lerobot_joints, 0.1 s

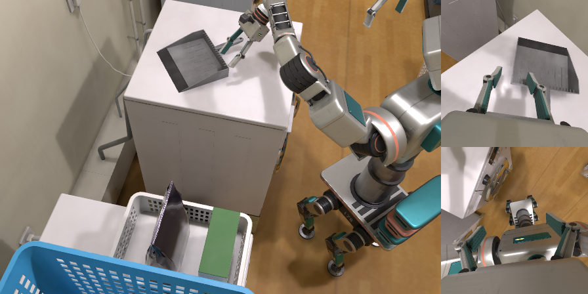R joints 155 -6 -97 55 -89 148 -170, 338 54 1402, 0 0 -100, 0 -100 0, 144. L joints -40 146 46 79 -129 124 65, 617 491 1206, 9 61 -79, 99 -14 1, 65. Torso joints 276. Camera -277 1176 2313, 43 -33 -84, -55 -84 5
{"right_j1.pos": 155.2, "right_j2.pos": -5.5, "right_j3.pos": -97.0, "right_j4.pos": 55.5, "right_j5.pos": -88.6, "right_j6.pos": 148.0, "right_j7.pos": -169.7, "right_grip.pos": 100, "left_j1.pos": -40.0, "left_j2.pos": 146.4, "left_j3.pos": 45.8, "left_j4.pos": 78.7, "left_j5.pos": -129.4, "left_j6.pos": 124.0, "left_j7.pos": 64.9, "left_grip.pos": 45, "t1.pos": 275.8}

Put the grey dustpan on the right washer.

{"right_j1.pos": 155.5, "right_j2.pos": -5.6, "right_j3.pos": -97.2, "right_j4.pos": 55.1, "right_j5.pos": -88.7, "right_j6.pos": 148.4, "right_j7.pos": -170.2, "right_grip.pos": 100, "left_j1.pos": -40.0, "left_j2.pos": 146.7, "left_j3.pos": 47.3, "left_j4.pos": 77.8, "left_j5.pos": -131.3, "left_j6.pos": 126.8, "left_j7.pos": 62.7, "left_grip.pos": 45, "t1.pos": 274.5}
